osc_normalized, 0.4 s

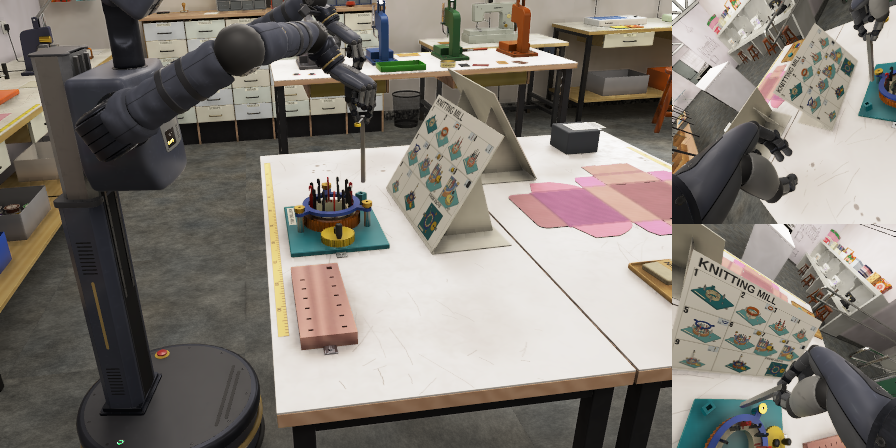R 589 6 265, 4 -4 -100, 96 -27 5, 0, tips 15 37 125, 16 56 126, 7 45 63, -10 43 55, -22 42 51. L 551 376 317, 0 0 -100, -91 42 0, 25, tips 15 -27 124, 24 -67 126, 6 -67 125, -10 -40 66, -22 -39 59. Base. Camera 576 -1403 629, -4 91 -41, 100 3 -3

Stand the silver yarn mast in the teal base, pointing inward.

[-0.027, 0.348, -0.087, -0.001, 0.002, -0.536, 0.99, 0.000, 0.000, 0.000, 0.000, 0.000, 0.000, 0.000, 0.000, 0.000, 0.000, 0.000, 0.000, 0.000, 0.000, 0.000, 0.000, 0.000, 0.000, 0.000, 0.000, 0.000, 0.47, 0.000, 0.000, 0.000, 0.000, 0.000, 0.000, 0.000, 0.000, 0.000, 0.000, 0.000, 0.000, 0.000, 0.000, 0.000, 0.000, 0.000, 0.000]
